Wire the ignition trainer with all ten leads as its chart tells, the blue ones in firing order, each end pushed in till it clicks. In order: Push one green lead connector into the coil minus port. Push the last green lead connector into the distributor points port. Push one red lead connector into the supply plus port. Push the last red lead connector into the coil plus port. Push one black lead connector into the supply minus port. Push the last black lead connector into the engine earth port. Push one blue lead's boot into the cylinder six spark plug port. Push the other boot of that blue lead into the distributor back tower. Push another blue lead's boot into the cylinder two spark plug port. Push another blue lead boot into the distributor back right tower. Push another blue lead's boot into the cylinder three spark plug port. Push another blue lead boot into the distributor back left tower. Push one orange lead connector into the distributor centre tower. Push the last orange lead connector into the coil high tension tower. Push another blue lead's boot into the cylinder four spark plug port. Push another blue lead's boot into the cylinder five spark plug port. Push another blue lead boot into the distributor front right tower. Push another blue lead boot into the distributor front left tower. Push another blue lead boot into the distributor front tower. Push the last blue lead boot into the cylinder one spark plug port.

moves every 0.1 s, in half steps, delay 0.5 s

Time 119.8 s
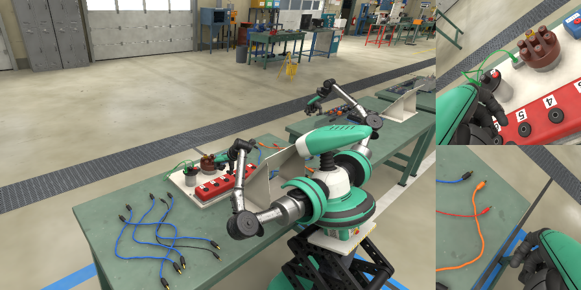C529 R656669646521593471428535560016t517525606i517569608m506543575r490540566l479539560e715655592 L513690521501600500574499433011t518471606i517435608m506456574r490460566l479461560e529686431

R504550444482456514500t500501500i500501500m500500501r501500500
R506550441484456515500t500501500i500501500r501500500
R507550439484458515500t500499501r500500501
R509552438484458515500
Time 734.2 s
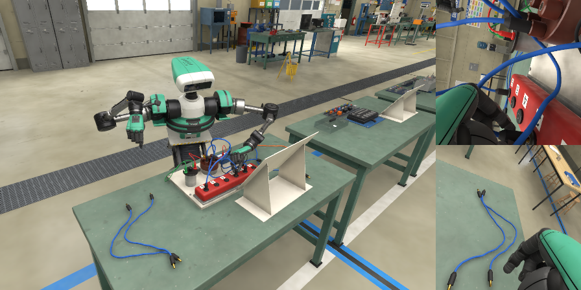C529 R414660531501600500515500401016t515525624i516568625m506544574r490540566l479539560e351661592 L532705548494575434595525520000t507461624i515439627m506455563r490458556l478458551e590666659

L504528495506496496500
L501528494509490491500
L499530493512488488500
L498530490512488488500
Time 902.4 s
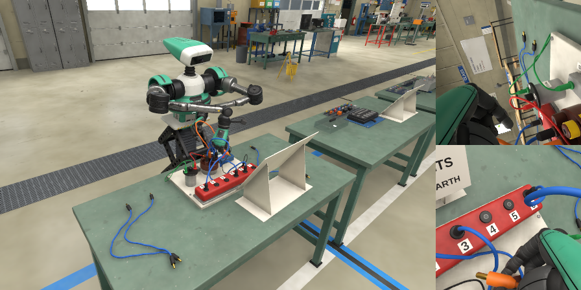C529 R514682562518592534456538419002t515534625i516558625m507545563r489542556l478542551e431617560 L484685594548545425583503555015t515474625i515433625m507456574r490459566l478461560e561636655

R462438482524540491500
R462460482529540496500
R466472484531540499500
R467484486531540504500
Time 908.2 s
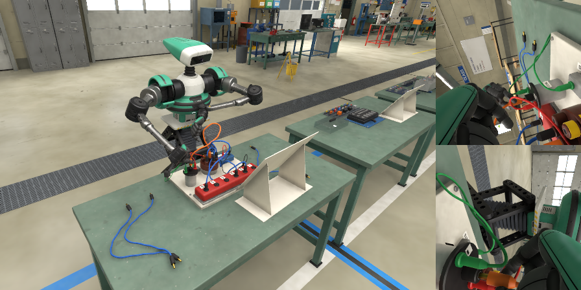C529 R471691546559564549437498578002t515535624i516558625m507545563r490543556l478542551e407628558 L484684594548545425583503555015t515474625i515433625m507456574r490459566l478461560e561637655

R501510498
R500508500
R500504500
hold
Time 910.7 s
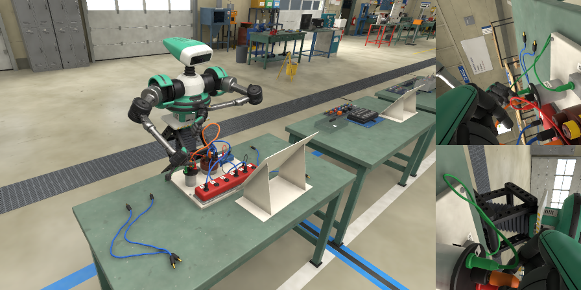C529 R471694545558564550436498577000t511538623i516558625m507545563r490543556l478542551e410630558 L484684594548544425583503555015t515474625i515433625m507456574r490459566l478461560e561636655

R499522497
hold
hold
R500522496
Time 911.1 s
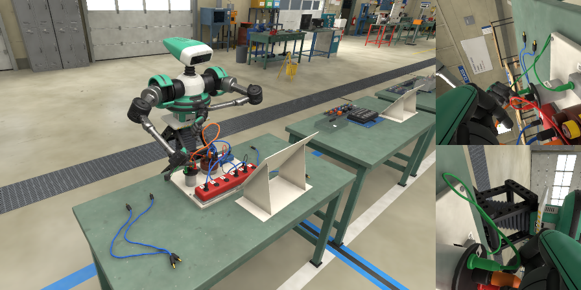C529 R471695545559564550437498578000t510538623i516558625m507545563r490543556l478542551e409630558 L484684594548544425583503555015t515474625i515433625m507456574r490459566l478461560e561637655

R502522492497500501500
R503522493497494501500
R501522494497490501500
R503516495500488500500
R503516495497488501500
R501518494497486501500
R501518494497486501500
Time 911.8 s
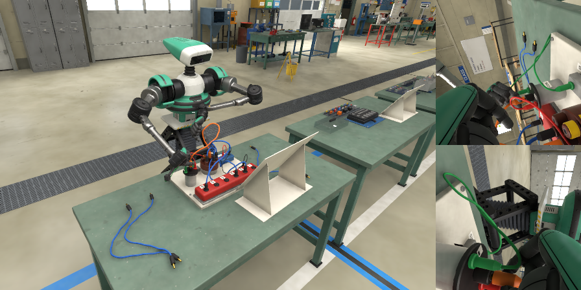C529 R471696545558564550437498577000t510539622i516559625m507545563r490543556l478542551e411631558 L484684594548544425583503555015t515474625i515433625m507456574r490459566l478461560e561637655

hold
hold
hold
R498508495t508528486i507466482m500500501r500500501l500500501 Lt500501499i500499500
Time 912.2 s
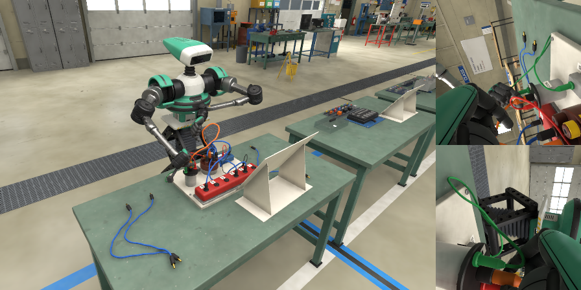C529 R471696545554564555430498571000t510540622i516559626m507545563r490543556l478542551e415631557 L484684594548544425583503555015t515474625i515433625m507456574r490459566l478461560e561636655

R496496494t507515494i504478491m500499504r500498503l500500503 L502500496502500501500
R486480482497504496500t504495501i500499499m499499509r500499505l501498506 L504494495510498507500
R474462470493508492500t503486502i499509500m499499506r500498505l501498507 L506486496520498514500
R461432460490512484500t503485501i500509499r500499504 L513478500533498520500
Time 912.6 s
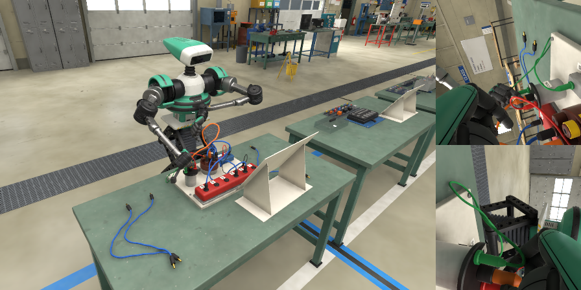C529 R471696545551564558427498568000t510540622i516560626m507545563r490543556l478542551e417632557 L484684594548544425583503555015t515474625i515433625m507456574r490459566l478461560e561636655

R457410460488512479500i500506499m500500502r500500502l501499503 L522474501539496525500
R464404472488508474500t500496500i500503500m500500502r500500502l500500501e431464516 L531472506542494529500e531446552
R474404481486504469500t500501500i500499500m500500502r500500502l500500501e437466517 L539472507544496529500
R482414487485496462500m500500502r500500502 L545472508544496529500
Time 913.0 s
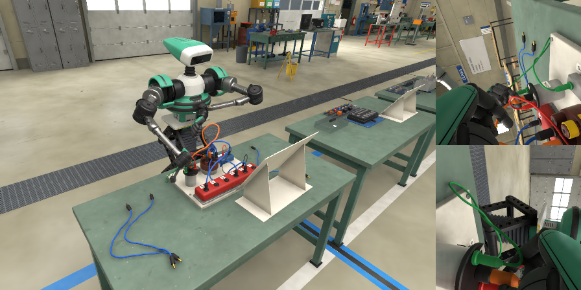C529 R470694543553564556428499569002t514536623i515563626m506543569r490541560l478540555e412630558 L485684594548550428583503556016t515475624i515432625m507456574r490459566l478461560e563635657

R486426491485488457500t500501500m500500502r500500502 L547474509542492529500
R488438492484484455500 L547474509532482526500
R489448495484482455500m500501502 L546478511522472524500
R492458498483480457500 L545482512511460519500
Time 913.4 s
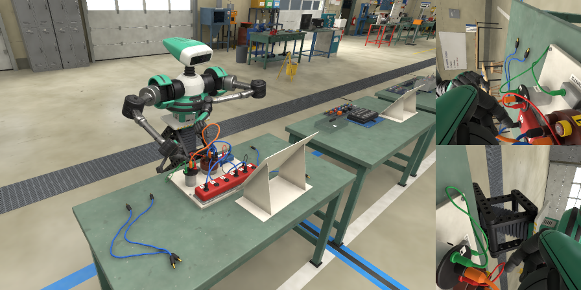C529 R462675535567559545435518574018t515524624i515570625m506543571r490541563l478539559e397622561 L490679595538576447580502560016t515475624i515432625m507456574r490459566l479461560e569624668

R493464501483476457500 L546484515505452513500
R493474501480474458500 L546486515501450512500e508496535
R491484500480474458500 L548484516501448512500e506492534
R493490501482474458500 L550484517502448510500
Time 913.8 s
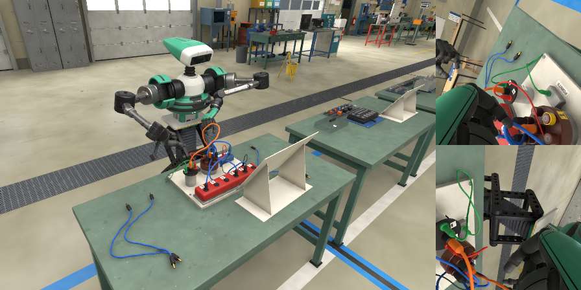C529 R460659533579541545439547564016t516525624i515568625m506543573r490541566l478539560e389621564 L499674598524593472574502568016t515475624i515432625m507456574r490459566l479461560e573619679

R493494501481474460500 L553484518502450510500
R493496501481472460500 L559482521501452512500
R492500503481472460500 L561482525501452512500
R492502503481472460500 L565480526502450510500
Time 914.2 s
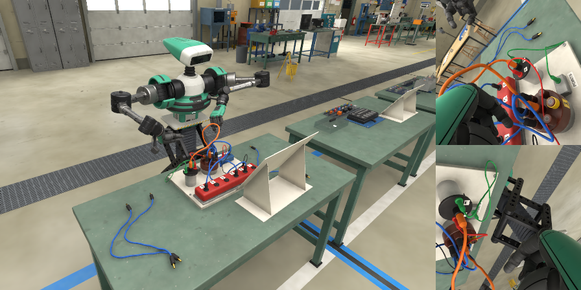C529 R458651533580522555449573546016t516525624i515568625m506544575r490541566l478539560e385622566 L509671601521596482546507589016t515475624i515432625m507456574r490459566l479461560e575619687

R491504500479472461500 L569480526502452510500e498492546
R491504500479472461500 L575480529502454510500
R490504502479470461500 L578480532502454510500
R488504501478470463500 L580478536503456508500
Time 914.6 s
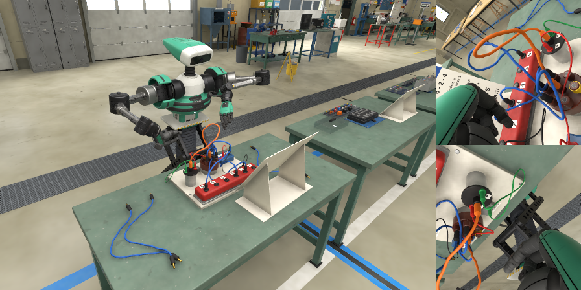C529 R456650534572507569466590526016t516525624i515568625m506544575r490541566l478539560e384624566 L520667606517598490509508599016t515475624i515432625m507456574r490459566l479461560e576619696

R489504499479474466500 L579480535501460507500
R494500499486484478500 L552488522500476504500
R497500501495494491500
hold
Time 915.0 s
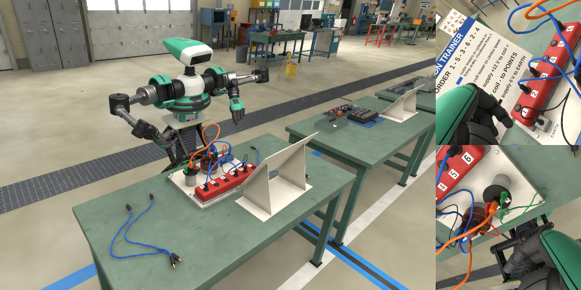C529 R454650535556499583491599507016t516525624i515568625m506544575r490541566l478539560e384626566 L535663613511599496473507596016t515475624i515432625m507456574r490459566l479461560e576619708

L498500499
R500500500499498497500 L505498503502496501500
R497500501490488484500e500494500 L540490519501484503500
R493500501481478471500 L577482534499472506500
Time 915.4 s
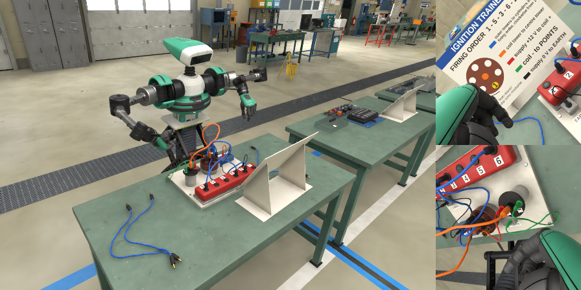C529 R451651535543500591511599495016t516525624i515568625m506544575r490541566l478539560e384626566 L548659619507600498452505587016t515475624i515432625m507456574r490459566l479461560e575620716

R490502502477472465500 L594478544501468507500
R490504502475470464500 L597476548501470507500
R489504499475470464500 L598476546500474504500
R489504499475470464500 L596478545501478503500
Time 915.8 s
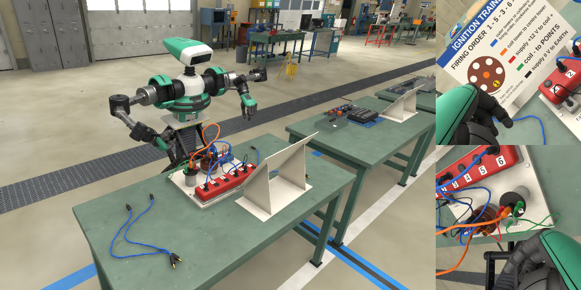C529 R451651535541500591514599494016t516525624i515568625m506544575r490541566l478539560e384626566 L549659619506600499450504586016t515475624i515432625m507456574r490459566l479461560e575621718

R491504500477470465500 L585482540501488503500
R493504501477470465500 L572486536
R492504503475468464500 L553488527
R492504503475468464500 L535492519
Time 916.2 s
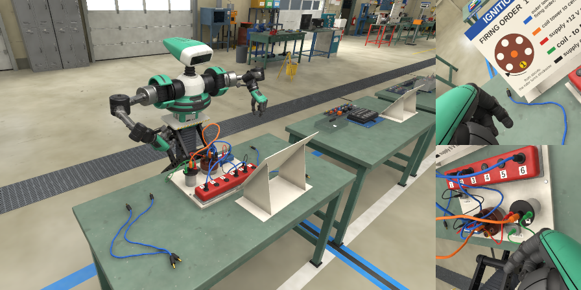C529 R448652536522508597541589483016t516525624i515568625m506544575r490541566l478539560e384627566 L569655629501600499431501573016t515475624i515432625m507456574r490459566l479461560e571624730

R493506501477468465500 L516496508
R493506501477468465500
R494508504477468465500 L500500500
R494508504476468467500e496496503
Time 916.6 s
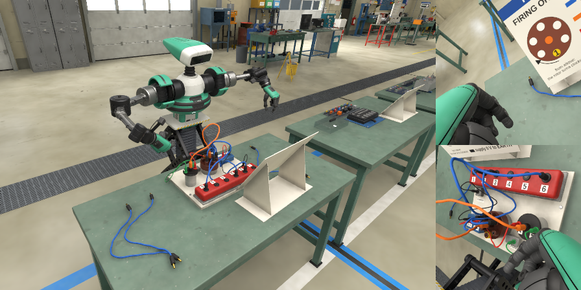C529 R446654536504522598567572481016t516525624i515568625m506544575r490541566l478539560e385627565 L586651637499600500426500567016t515475624i515432625m507456574r490459566l479461560e568626736

R494510504478468467500e500496500
R492510503479468466500e496500503
R492516503479466466500
R492518503479466466500
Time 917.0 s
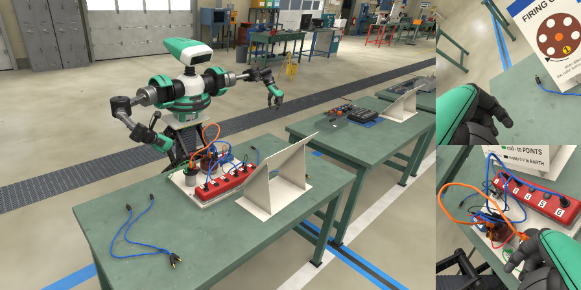C529 R444656536489540591587548490016t516525624i515568625m506544575r490541566l478539560e385628565 L590650638499600500426500568016t515475624i515432625m507456574r490459566l479461560e567626737

R495522506480466466500
R495524506481466469500
R500524509485468475500
R505524513490474484500
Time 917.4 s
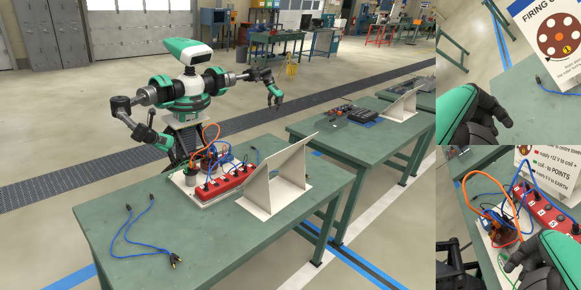C529 R442659536481558579597524506016t516525624i515568625m506544575r490541566l478539560e385628565 L590651639499600500426500567016t515475624i515432625m507456574r490459566l479461560e567626737

R513518515496482494500
R517510515500488500500
R513504510502494501500
hold
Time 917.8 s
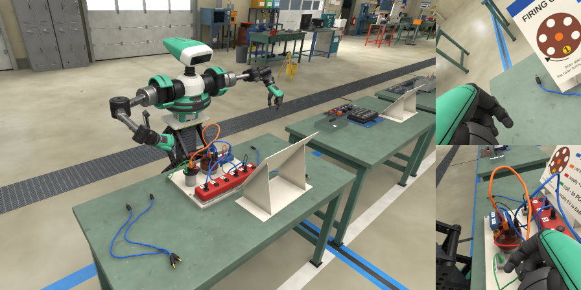C529 R441664536478572566596505526016t516525624i515568625m506544575r490541566l478539560e384629566 L590650639499600500426500568016t515475624i515432625m507456574r490459566l479461560e567626737

hold
hold
hold
hold
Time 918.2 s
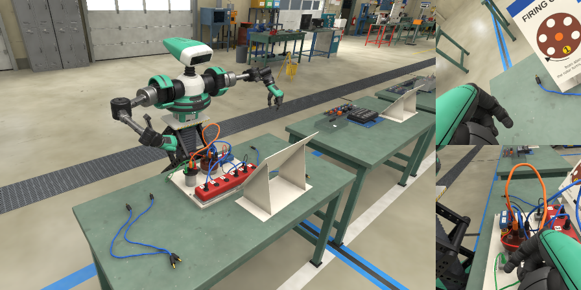C529 R443668539474576559591500541016t516525624i515568625m506544575r490541566l478539560e386630565 L590650639499600500426500567016t515475624i515432625m507456574r490459566l479461560e567626737

B500495500
B500486500
B500475500
B500466499
B500458499
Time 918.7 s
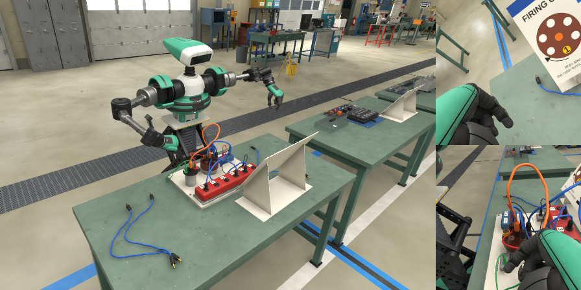C529 R443668540474576560591500541016t516525624i515568625m506544575r490541566l478539560e386630565 L590650639499600500426500568016t515475624i515432625m507456574r490459566l479461560e567626737

B500452499
B500448499
B500446499
B500445499
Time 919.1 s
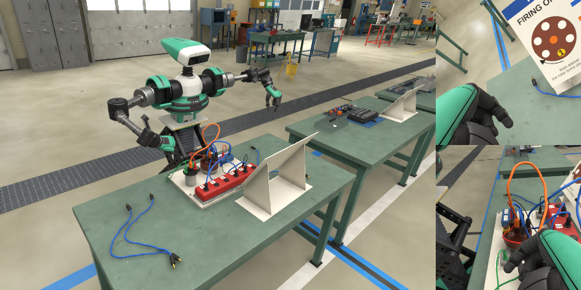C529 R436668534473576559591500541016t516525624i515568625m506544575r490541566l478539560e378630559 L583651633499600499426500568016t515475624i515432625m507456574r490459566l479461560e560626731

B500446499
B500450499
B500456499
B500464500
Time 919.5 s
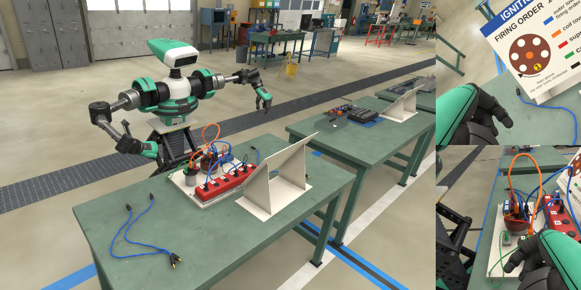C529 R418668520474576560591500540016t516525624i515568625m506544575r490541566l478539560e361630545 L565650618499600500426500568016t515475624i515432625m507456574r490459566l479461560e543626717

B500472500
B500482500
hold
hold
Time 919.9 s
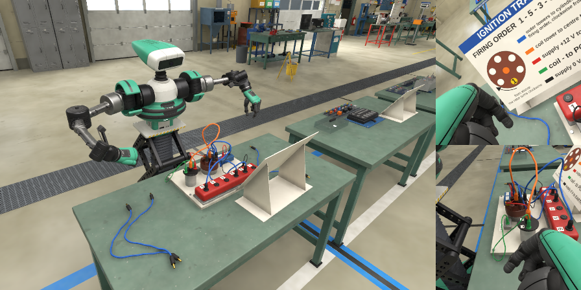C529 R401668506474576560592499540016t516525624i515568625m506544575r490541566l478539560e344630532 L548650604500600500427500568016t515475624i515432625m507456574r490459566l479461560e527626703

hold
hold
hold
hold
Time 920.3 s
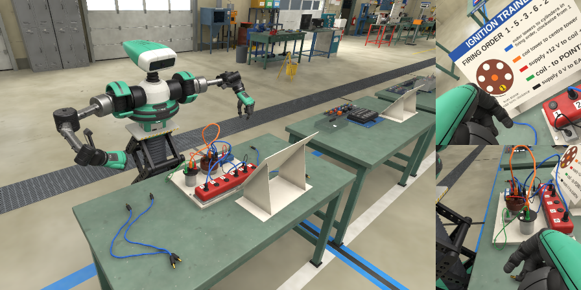C529 R394668501474576560592499540016t516525624i515568625m506544575r490541566l478539560e338630527 L541650599500600500427500568016t515475624i515432625m507456574r490459566l479461560e520626698

R512520503494494504500
R529544509487488505500
R546566511485486504500
R555578510488488501500
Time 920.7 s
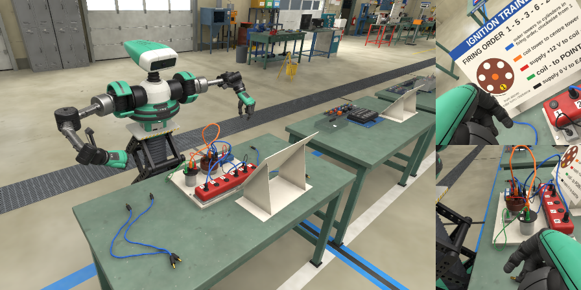C529 R395668501474576560592500540016t516525624i515568625m506544575r490541566l478539560e338630527 L542650600499600500427500568016t515475624i515432625m507456574r490459566l479461560e520626698

R557586509496494498500
R554588508503502495500
R548594507507508494500e539530492
R540598508508510497500
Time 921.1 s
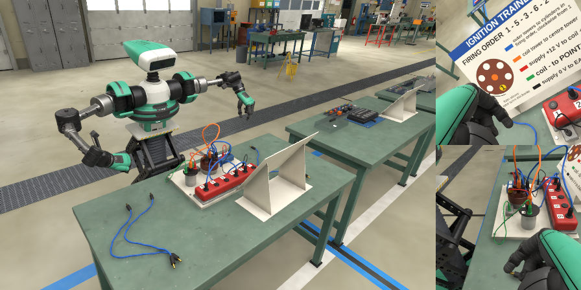C529 R400677502468579552589505546016t516525624i515568625m506544575r490541566l478539560e341632525 L542650600499600500427500568016t515475624i515432625m507456574r490459566l479461560e520626698

R541596512507510499500
R542590520505510498500
R542576524503508499500
R540558528
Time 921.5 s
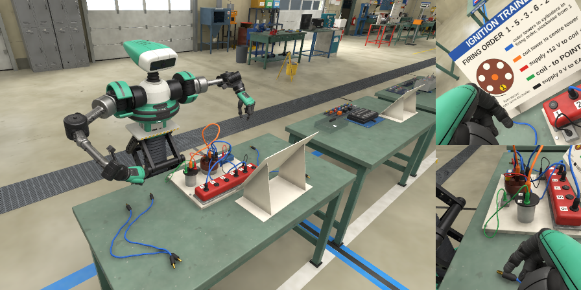C529 R412696504470579553588503547016t516525624i515568625m506544575r490541566l478539560e351638522 L542650599500600500427500568016t515475624i515432625m507456574r490459566l479461560e520626698

R535538525
R525522518e515506501
R511510510e507498499
R504500502501500498500
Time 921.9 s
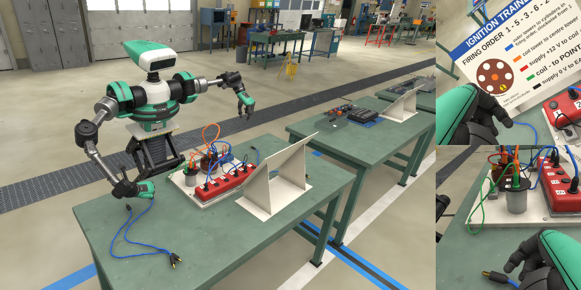C529 R421715508473576559591500541016t516525624i515568625m506544575r490541566l478539560e360647522 L542650599499600500427500568016t515475624i515432625m507456574r490459566l479461560e520626698

R500500500
hold
R499500502
R498502504
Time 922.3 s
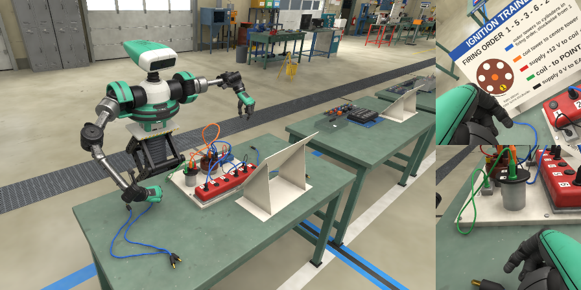C529 R426721512474577558591500541016t516525624i515568625m506544575r490541566l478539560e363650522 L542650599499600500427500568016t515475624i515432625m507456574r490459566l479461560e520626698

R495504506
R494506508500502500500
R497506507
R497506507
R495506506
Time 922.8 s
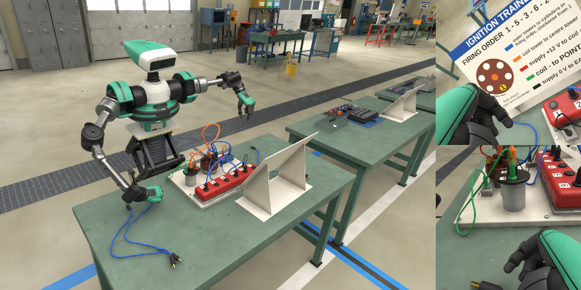C529 R426721513474577559591500541016t516525624i515568625m506544575r490541566l478539560e363650522 L542650599499600500427500568016t515475624i515432625m507456574r490459566l479461560e520626698

R495506506
R497506507
R497508507499500502500
R497508507
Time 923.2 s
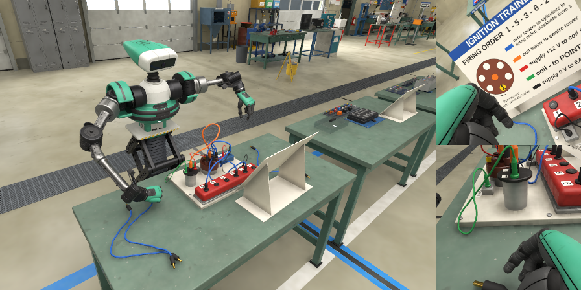C529 R426722514474577559592500540016t516525624i515568625m506544575r490541566l478539560e362650523 L542650599499600500427500568016t515475624i515432625m507456574r490459566l479461560e520626698

R497508505
R498510504
R499510502
R499510502
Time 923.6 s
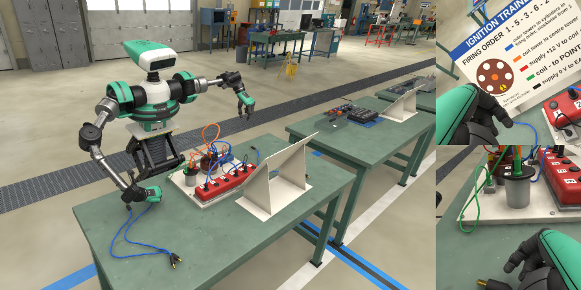C529 R425724516474577559592500540016t516525624i515568625m506544575r490541566l478539560e360651523 L542650599499600500427500568016t515475624i515432625m507456574r490459566l479461560e520626698

R500510500
R500510500
R500510500
R500510500
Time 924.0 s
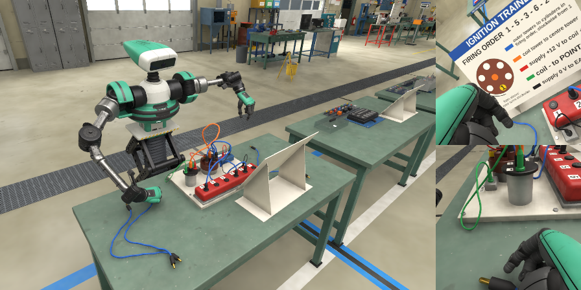C529 R424726517474577559592501540016t516525624i515568625m506544575r490541566l478539560e360651523 L542650599499600500427500568016t515475624i515432625m507456574r490459566l479461560e520626698

R500500500t499500500
Rt499504499i500497499m500500499
Rt500509498i501492498m500500497r500500498l501500498
Rt500513497i501488497r500500497
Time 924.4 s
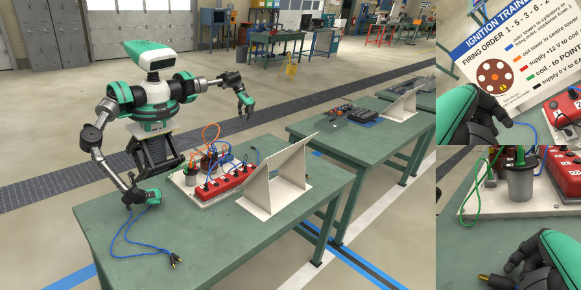C529 R424728517474576559592500540016t516525624i515568625m506544575r490541566l478539560e361653524 L542650599499600500427500568016t515475624i515432625m507456574r490459566l479461560e520626698

Rm500500497l501500497
Rt500507499m500500497r500500497
Rm500500497r500500497l501500498
R498498499t500497501i500503501m500500497l500500498
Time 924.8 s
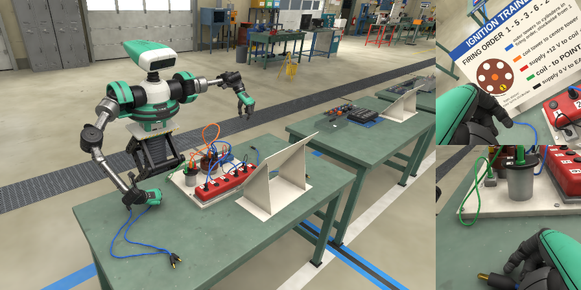C529 R424729517474577559592501540014t516527624i516567625m506544574r490541566l478539560e361653524 L542650599499600500427500568016t515475624i515432625m507456574r490459566l479461560e520626698

Rt499494501i499506502m500500497r500501498l500500498
Rm500499500r500501500l500501500
R500502500t500495501i499504501m500500503r500500502l500500502
R500504500500498500500t500495501i500503500
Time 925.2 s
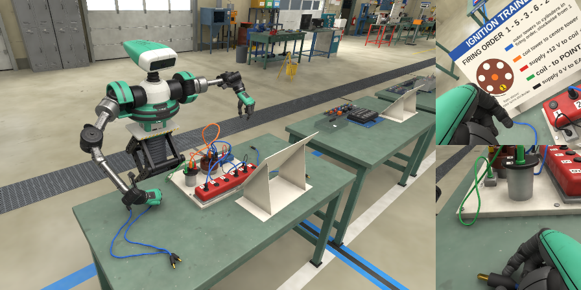C529 R424729517474577559592501540004t516534623i516560623m506544570r490540562l479539556e361653524 L542650599499600500427500568016t515475624i515432625m507456574r490459566l479461560e520626698

R500506500m500500502r500500502
Rt499495500m500500502r500500502l500500502
Ri499502501m500500502r500500502
R500500500t498495501i499503501m500500502r500500502l500500502
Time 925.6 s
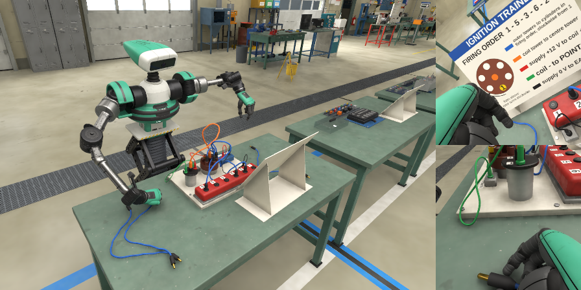C529 R424728516474577559592501540011t515529624i515566625m506543568r490541560l479540555e361653524 L542650599499600500427500568016t515475624i515432625m507456574r490459566l479461560e520626698

Rt497496501m500500502r500500502
Ri499503500m500500502
Ri499502500
Rt497499500
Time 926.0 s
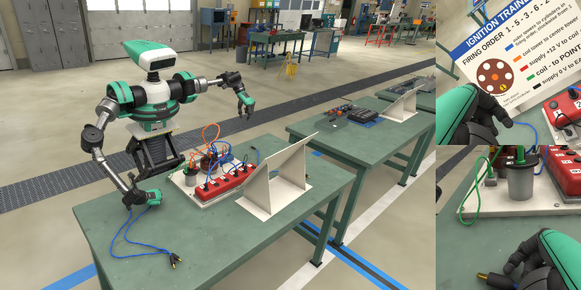C529 R424729516473577559591500541014t517527624i516567625m507543571r490541563l478540558e362653524 L542650600499600500427500568016t515475624i515432625m507456574r490459566l479461560e520626698

Rt497500500i499501500
hold
hold
Rt497501500
hold
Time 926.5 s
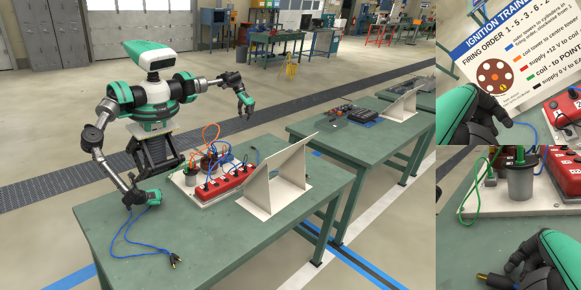C529 R424728516473576559591501541018t516524625i515569625m507543574r490541566l478540559e362653524 L542650600499600500427500568016t515475624i515432625m507456574r490459566l479461560e520626698

hold
Rt497501499i500499500
R497502501t497502499
R497504501
R499508502
R499510502t497501500
Rt498503500i500497500
Rt499505500i500495500
hold
Rt499505500i500494500
Rt499505500i500493500
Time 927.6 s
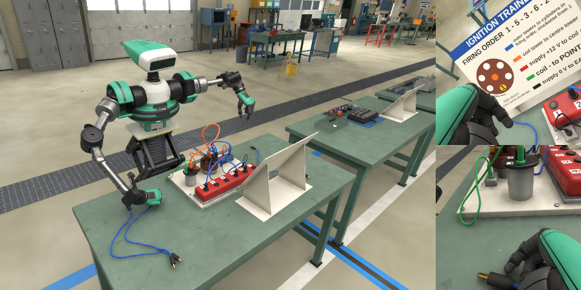C529 R424728516473577559591500541017t515525624i515569625m507543574r490541566l478540559e362653524 L542650600499600500427500568016t515475624i515432625m507456574r490459566l479461560e520626698

hold
Rt499505500i501492499
Rt499505500i501491499
Rt499505500i501492499
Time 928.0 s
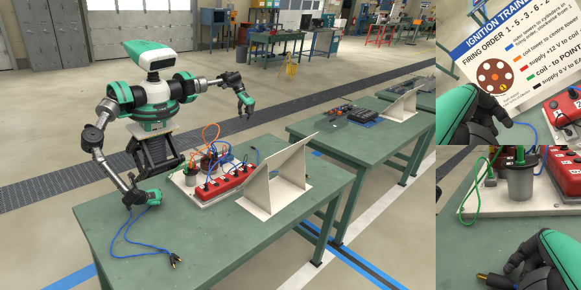C529 R424729516474577559591500541013t516528625i515567626m507543574r490541566l478540559e362653524 L542650600499600500427500568016t515475624i515432625m507456574r490459566l479461560e520626698

R496510503t498504498i500493498
Rt499512495i501486494m500500498r500500498l501500498
Rt500520492i503479491m500500497r500500497
R496510500t501522492i504478491m500500497l501500497
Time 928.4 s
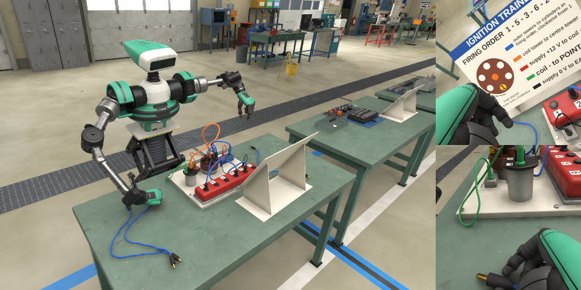C529 R424729516474577559591500541005t517533625i516561626m507543574r490541566l478540559e362653524 L542650600499600500427500568016t515475624i515432625m507456574r490459566l479461560e520626698

Ri504479492m500500497r500500497
Ri501478491m500500497r500500497l500500498
Rt499519493m500500497l500500498
Rt500518493i500477490m500500497r500500497l500500498
